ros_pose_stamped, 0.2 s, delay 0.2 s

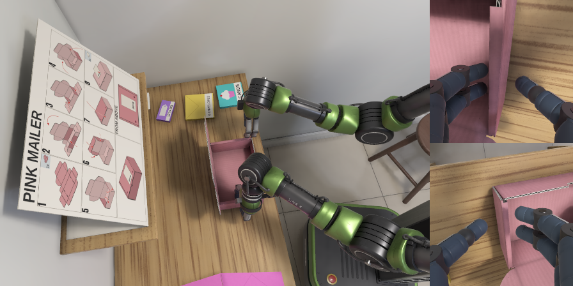R 594 -277 934, 5 26 -96, -23 94 24, 30, tips 0 -24 145, 12 23 146, -12 23 147. L 599 -27 876, 20 -15 -97, -21 96 -19, 30, tips 0 24 145, 12 -23 147, -12 -23 147. Base. Camera 603 267 1966, 9 -42 -90, -99 -10 -5
right_pose: {position: {x: 0.5940, y: -0.2768, z: 0.9344}, orientation: {x: -0.110, y: 0.985, z: 0.128, w: 0.038}}
right_gripper: {position: 0.0298}
right_thumb: {thumb_x: 0.0000, thumb_y: -0.0240, thumb_z: 0.1454}
right_index: {index_x: 0.0115, index_y: 0.0228, index_z: 0.1465}
right_middle: {middle_x: -0.0115, middle_y: 0.0230, middle_z: 0.1465}
left_pose: {position: {x: 0.5990, y: -0.0272, z: 0.8756}, orientation: {x: -0.117, y: 0.985, z: -0.087, w: 0.091}}
left_gripper: {position: 0.0295}
left_thumb: {thumb_x: 0.0000, thumb_y: 0.0240, thumb_z: 0.1453}
left_index: {index_x: 0.0115, index_y: -0.0226, index_z: 0.1468}
left_middle: {middle_x: -0.0115, middle_y: -0.0226, middle_z: 0.1467}
base: {forward: 0.0000, left: 0.0000, turn_left: 0.000}

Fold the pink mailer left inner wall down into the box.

right_pose: {position: {x: 0.5939, y: -0.2767, z: 0.9344}, orientation: {x: -0.110, y: 0.985, z: 0.127, w: 0.038}}
right_gripper: {position: 0.0302}
right_thumb: {thumb_x: 0.0000, thumb_y: -0.0243, thumb_z: 0.1447}
right_index: {index_x: 0.0115, index_y: 0.0233, index_z: 0.1467}
right_middle: {middle_x: -0.0115, middle_y: 0.0231, middle_z: 0.1464}
left_pose: {position: {x: 0.5952, y: -0.0130, z: 0.9114}, orientation: {x: -0.119, y: 0.984, z: -0.111, w: 0.074}}
left_thumb: {thumb_x: 0.0000, thumb_y: 0.0243, thumb_z: 0.1453}
left_index: {index_x: 0.0115, index_y: -0.0223, index_z: 0.1470}
left_middle: {middle_x: -0.0115, middle_y: -0.0231, middle_z: 0.1467}
